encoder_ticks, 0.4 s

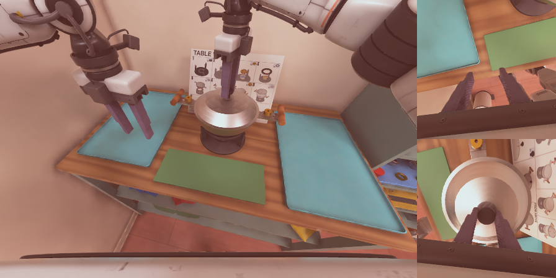R joints 106 6 -93 48 -77 100 165, 578 -67 234, 0 0 -100, 84 -54 0, 36. L joints 109 47 -93 109 -74 96 -134, 418 199 207, 0 0 -100, -29 -96 0, 58. Torso joints 380. Base. Head 0 50. Camera 147 0 494, 64 0 -77, 0 -100 0
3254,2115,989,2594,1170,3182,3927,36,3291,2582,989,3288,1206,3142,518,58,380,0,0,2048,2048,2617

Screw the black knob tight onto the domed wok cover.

3253,2113,989,2593,1170,3180,3932,48,3291,2582,989,3288,1206,3142,518,58,380,0,0,2048,2048,2617
